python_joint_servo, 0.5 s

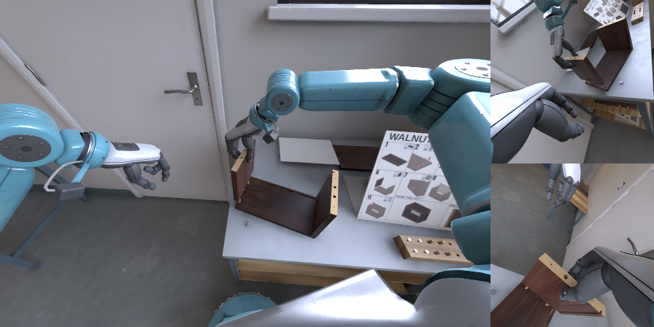R joints 107 43 -99 109 86 -54 17, 491 -107 976, -7 -7 -99, 61 79 -10, 10, tips 14 27 127, 21 52 121, 6 53 120. L joints 60 39 -38 121 71 -88 5, 450 123 995, -1 0 -100, -54 84 1, 7, tips 15 -31 124, 16 -63 126, 7 -44 75. Torso joints 277. Base. Head -16 48. Camera 156 -22 1330, 64 -18 -74, -27 -96 0
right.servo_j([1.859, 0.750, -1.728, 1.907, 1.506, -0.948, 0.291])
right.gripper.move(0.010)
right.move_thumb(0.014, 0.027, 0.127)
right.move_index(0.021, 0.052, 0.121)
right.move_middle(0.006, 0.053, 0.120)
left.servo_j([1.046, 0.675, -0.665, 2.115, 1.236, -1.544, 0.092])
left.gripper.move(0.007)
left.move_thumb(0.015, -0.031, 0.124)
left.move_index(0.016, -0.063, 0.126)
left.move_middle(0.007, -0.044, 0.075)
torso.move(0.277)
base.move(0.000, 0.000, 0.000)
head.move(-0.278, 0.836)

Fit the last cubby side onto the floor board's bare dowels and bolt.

right.servo_j([1.844, 0.749, -1.733, 1.907, 1.486, -0.935, 0.295])
right.gripper.move(0.000)
right.move_thumb(0.015, 0.052, 0.120)
right.move_index(0.020, 0.043, 0.116)
right.move_middle(0.005, 0.041, 0.114)
left.servo_j([1.045, 0.675, -0.665, 2.115, 1.236, -1.543, 0.092])
left.move_index(0.015, -0.063, 0.126)
left.move_middle(0.007, -0.043, 0.075)
head.move(-0.281, 0.835)
